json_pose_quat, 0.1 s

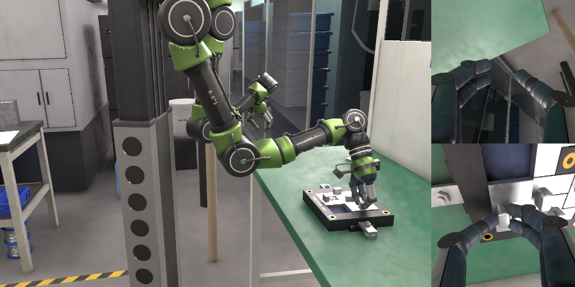R 569 -75 60, 13 16 -98, -30 95 12, 8, tips 0 -13 144, 12 12 145, -12 13 145. L 241 507 131, 20 34 -92, -93 37 -6, 32, tips 0 25 146, 12 -24 146, -12 -24 147. Base. Camera 310 -1100 549, -17 94 -29, 99 17 -2
{"right": {"position": [0.569, -0.075, 0.060], "rotation": [0.075, -0.146, 0.984, 0.070], "gripper": 0.008, "thumb": [0.000, -0.013, 0.144], "index": [0.012, 0.012, 0.145], "middle": [-0.012, 0.013, 0.145]}, "left": {"position": [0.241, 0.507, 0.131], "rotation": [0.184, -0.553, 0.808, 0.086], "gripper": 0.032, "thumb": [0.000, 0.025, 0.146], "index": [0.012, -0.024, 0.146], "middle": [-0.012, -0.024, 0.147]}, "base": [0.000, 0.000, 0.000]}

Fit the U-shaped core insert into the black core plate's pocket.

{"right": {"position": [0.569, -0.075, 0.056], "rotation": [0.075, -0.145, 0.984, 0.070], "gripper": 0.000, "thumb": [0.000, 0.010, 0.132], "index": [0.012, -0.011, 0.132], "middle": [-0.012, -0.009, 0.133]}, "left": {"thumb": [0.000, 0.026, 0.146]}}
